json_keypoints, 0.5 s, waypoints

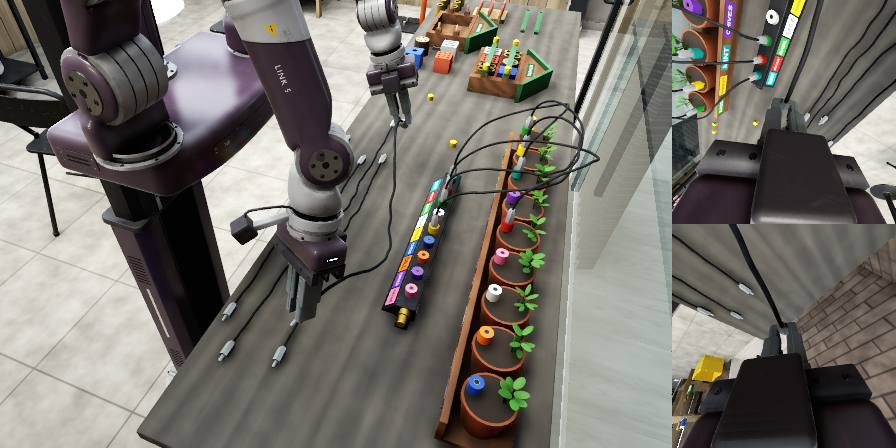R 366 -289 214, -5 -28 -96, 82 -55 12, 13. L 358 242 208, 30 3 -95, -93 -21 -30, 13. Base. Camera 558 -637 742, -27 67 -69, 93 37 0
{"right": {"points": [371.9, -255.4, 328.5, 353.1, -280.3, 211.5, 379.9, -298.4, 215.6]}, "left": {"points": [321.7, 237.9, 322.4, 342.5, 238.3, 203.1, 372.9, 245.2, 212.9]}, "base": [0.0, 0.0, 0.000]}

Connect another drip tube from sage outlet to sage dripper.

{"right": {"points": [392.7, -238.5, 398.0, 399.1, -233.7, 277.8, 411.1, -249.7, 279.5]}, "left": {"points": [316.7, 257.3, 374.1, 364.8, 220.6, 270.0, 381.5, 229.3, 276.6]}, "base": [0.0, 0.1, 0.000]}
